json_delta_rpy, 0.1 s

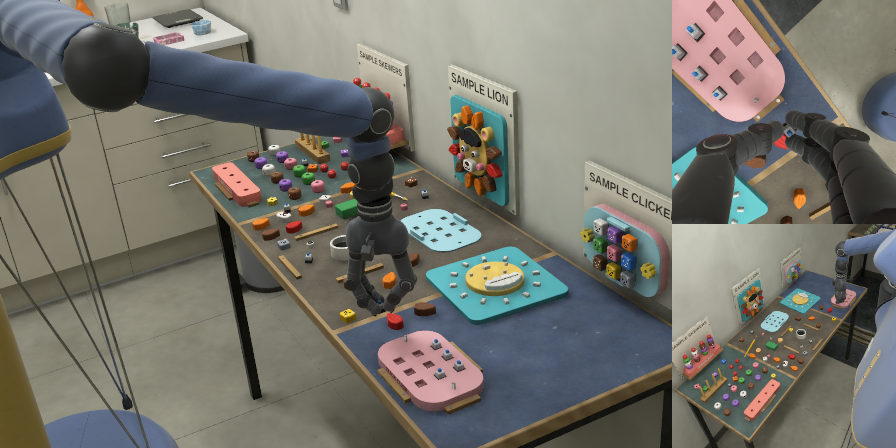R 318 -908 888, -1 1 -100, -46 89 2, 1, tips 0 -12 176, 15 11 178, -15 13 178. Base. Camera -620 -1880 1735, 59 67 -45, 71 -70 -11

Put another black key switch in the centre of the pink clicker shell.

{"arm": {"position": {"x": -5.2, "y": -25.2, "z": 0.0}, "rotation": {"roll": -0.2, "pitch": 0.1, "yaw": -0.4}, "grip": 0.00}}
